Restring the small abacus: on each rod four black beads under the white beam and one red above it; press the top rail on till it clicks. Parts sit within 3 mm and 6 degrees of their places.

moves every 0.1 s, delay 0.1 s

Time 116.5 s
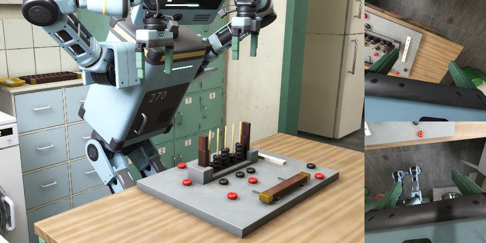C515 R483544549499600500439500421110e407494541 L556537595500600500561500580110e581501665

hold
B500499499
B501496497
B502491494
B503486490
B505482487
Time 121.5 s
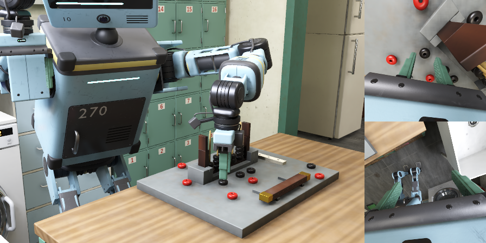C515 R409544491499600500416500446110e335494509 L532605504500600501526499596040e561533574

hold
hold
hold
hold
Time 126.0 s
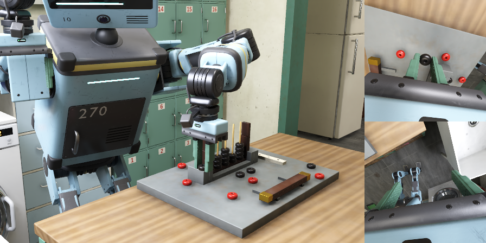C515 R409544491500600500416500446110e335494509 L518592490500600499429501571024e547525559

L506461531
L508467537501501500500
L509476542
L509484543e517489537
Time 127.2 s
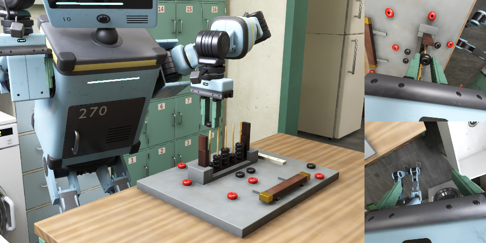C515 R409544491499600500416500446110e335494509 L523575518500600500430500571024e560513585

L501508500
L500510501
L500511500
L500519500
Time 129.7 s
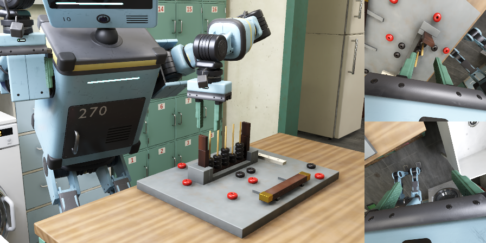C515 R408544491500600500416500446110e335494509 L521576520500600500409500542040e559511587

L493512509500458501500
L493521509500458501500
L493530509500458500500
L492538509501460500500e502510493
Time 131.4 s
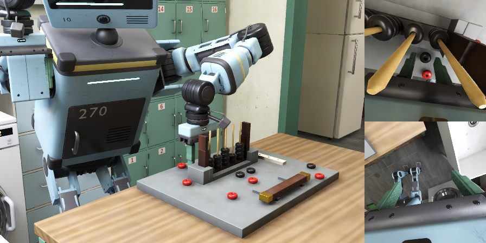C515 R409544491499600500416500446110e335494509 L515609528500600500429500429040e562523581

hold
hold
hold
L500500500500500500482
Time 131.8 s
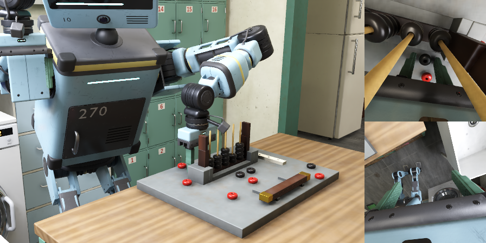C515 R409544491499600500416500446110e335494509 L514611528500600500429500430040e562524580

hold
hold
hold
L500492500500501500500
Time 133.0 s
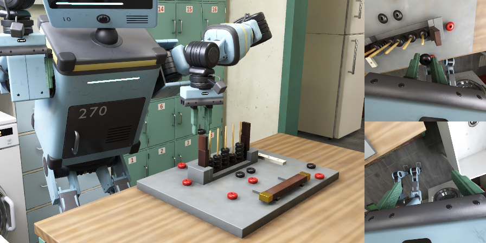C515 R408544491499600500416500446110e335494509 L518580524500600499403500477025e561514587

L508481490500542499500e499501497
L508487490500542500500e499502496
L508493490500543500500e501505496
L508501492500538499500
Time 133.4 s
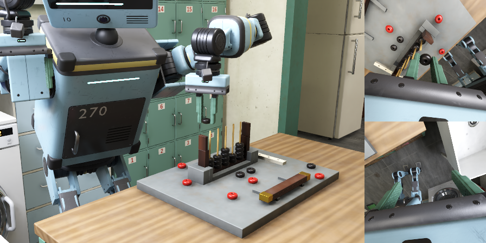C515 R408544491500600500416500446110e335494509 L521573520500600500408500539025e561514587

L506510493500529499500
L504511496500519500500
L501506498
L500501500500502500500
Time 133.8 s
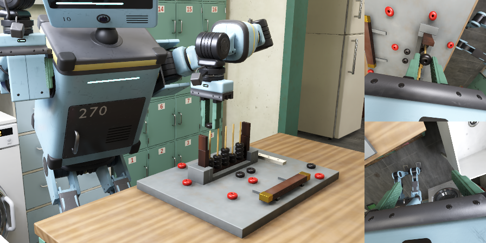C515 R409544491499600500416500446110e335494509 L523576518500600500429500571025e562519585

hold
hold
L500502500
L500504500
L500507500
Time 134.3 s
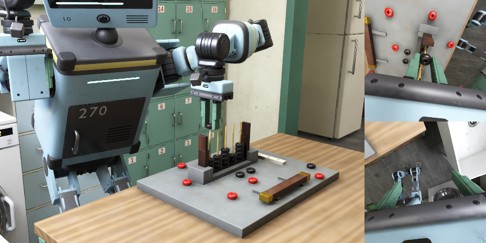C515 R409544491499600500416500446110e335494509 L523576518500600500430500571025e562519584

L500510500
L501518500
L501526500
L500536500
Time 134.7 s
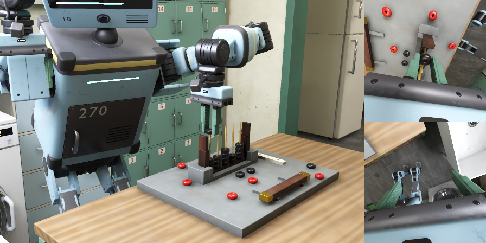C515 R408544491500600500416500446110e335494509 L523581518500600500430500571025e563521584

L500539499e503515496
L500530500e501510496
L500515500
L500505500
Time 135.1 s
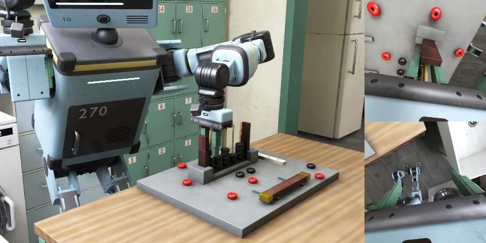C515 R409544491499600500416500446110e335494509 L523596518500600500430500571024e564527582

L500502500
hold
hold
L500500500500500500516
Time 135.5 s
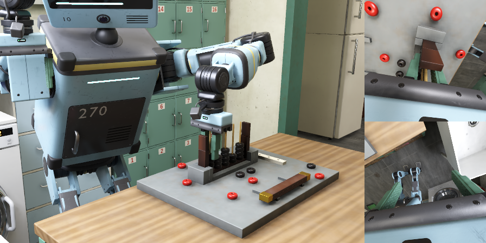C515 R409544491500600500416500446110e335494509 L523597518500600500430500571024e564528582

hold
hold
hold
L500497500
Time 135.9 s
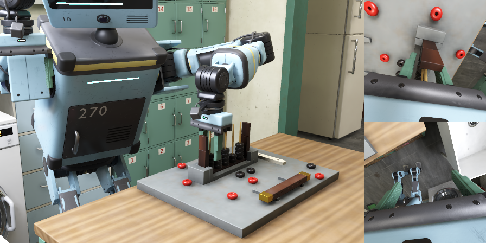C515 R409544491499600500416500446110e335494509 L523597518500600500430500571040e564528582

L500484500
L501469500
L505456501500502500500
L511452503500506500500
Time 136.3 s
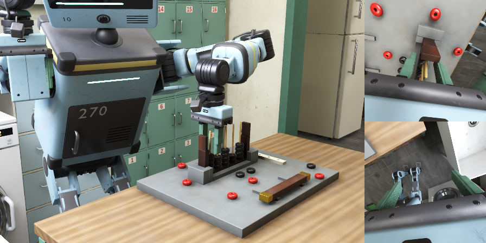C515 R409544491499600500416500446110e335494509 L524590518500600500430500571040e564525583

L524460506500513500500e502485518
L537475509500518500500
L543498510500521500500
L543520510500521500500
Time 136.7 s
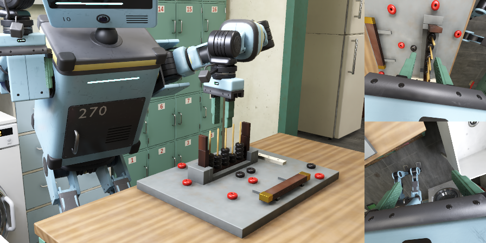C515 R408544491500600500416500446110e335494509 L533574520500600499443500582040e565520591

L538536508501518499500
L531543506500515499500
L522549504500511500500e507521509
L514549503500507500500
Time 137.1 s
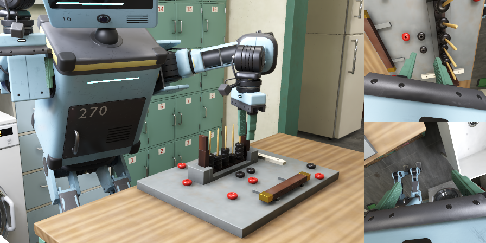C515 R409544491500600500416500446110e335494509 L550587524500600500468500595040e570530598

L507543502500504500500
L502533501
L500518500
hold
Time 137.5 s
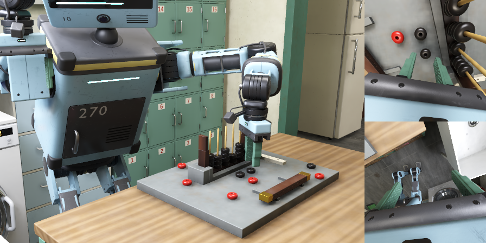C515 R409544491499600500416500446110e335494509 L554605525499600500475500597040e572538599

hold
hold
hold
L499508500
L499515500
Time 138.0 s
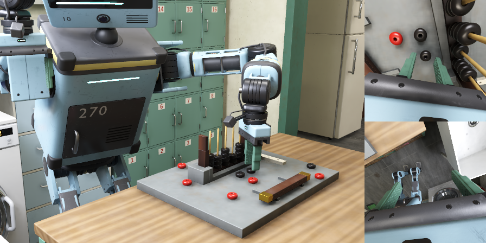C515 R409544491499600500416500446110e335494509 L554607525499600500475500597040e572538599

L500512500
L500504500
hold
hold
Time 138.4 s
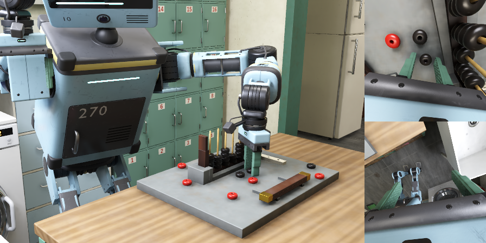C515 R409544491499600500416500446110e335494509 L553611525499600500475500597040e572540598

L500500500500500500482
hold
hold
hold
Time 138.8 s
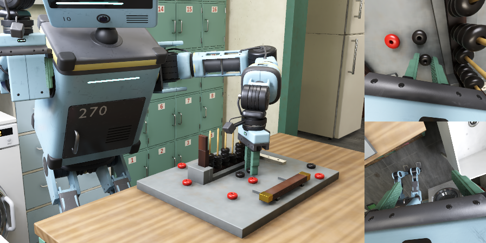C515 R409544491499600500416500446110e335494509 L553611525499600500475500597025e572540598

L500497500
L500484500500500500496
L500469500
L500457500e498479505
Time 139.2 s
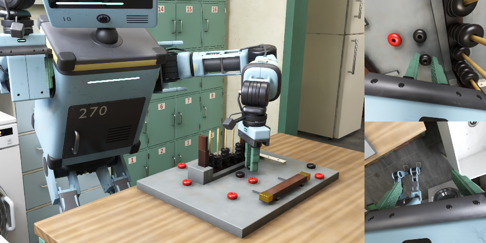C515 R409544491499600500416500446110e335494509 L553606525500600500475500597025e572539598

L498451502500499500500
L494449505500494500500
L490451509501487500500
L482458516501477500500
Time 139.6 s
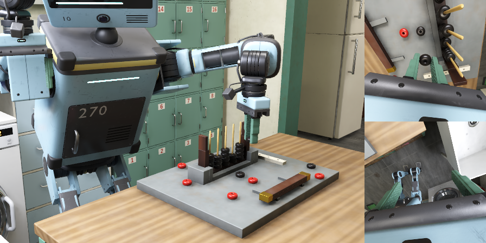C515 R409544491499600500416500446110e335494509 L552585526500600499468500595025e571530601

L475469522500470500500e497481515
L477487521500472500500
L483502515501479500500
L492506507501488500500
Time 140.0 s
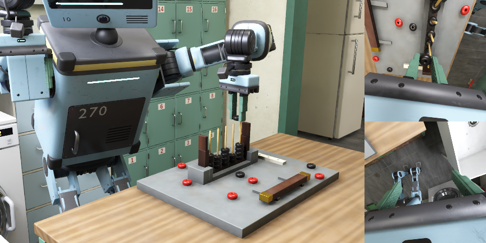C515 R408544491500600500416500446110e335494509 L543575535501600500434501575025e570523606

L498503502
hold
hold
L499501499
L499503499
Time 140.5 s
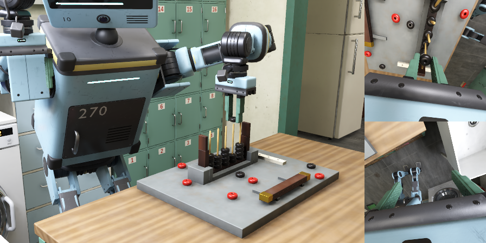C515 R409544491500600500416500446110e335494509 L541576536501600500429500571025e570523607

L499506499
L500510500
L500519500
L500529500
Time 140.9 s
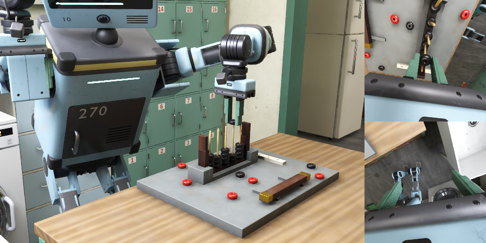C515 R408544491499600500416500446110e335494509 L541579535501600500430500571025e570524606

L500539499
L500542499e503515496
L500532500e502510498
L500517500e501505499
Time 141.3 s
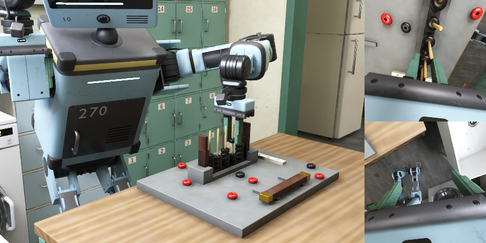C515 R409544491499600500416500446110e335494509 L541594535501600501429500571025e572531605

L500506500
hold
hold
L500500500500500500515
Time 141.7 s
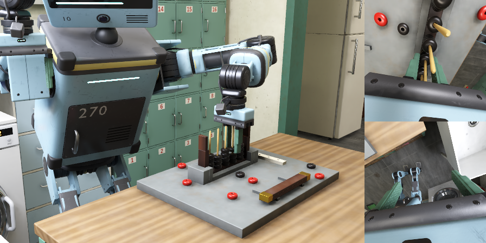C515 R409544491499600500416500446110e335494509 L541599535501600500430500571025e572532605

hold
hold
hold
L500492500
